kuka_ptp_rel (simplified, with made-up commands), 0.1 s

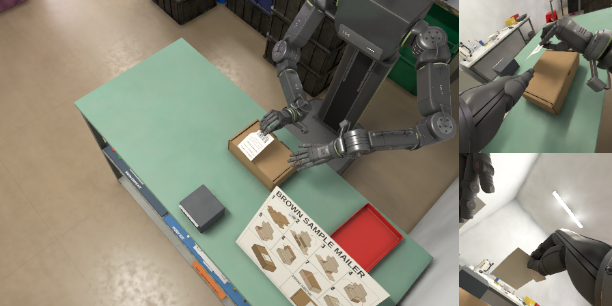R joints 35 7 -57 81 -78 -61 95, 642 -10 973, 95 -13 -28, 28 -3 96, 0, tips 13 35 104, 17 43 106, 3 44 105, -10 38 101, -23 40 92. L joints 67 44 -65 85 87 -65 2, 580 163 948, -21 -16 -96, -79 61 8, 24, tips 47 -87 63, 22 -118 85, 4 -129 85, -15 -122 82, -34 -104 70. Torso joints 714. Base. Camera 1260 352 2084, -37 -31 -88, -70 71 4

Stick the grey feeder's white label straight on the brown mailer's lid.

R: PTP_REL {A1 -0.72, A2 0.08, A3 -0.10, A4 0.59, A5 0.41, A6 -0.17, A7 -0.46}
L: SET_index({index_x -0.1, index_y 1.5, index_z 1.5})
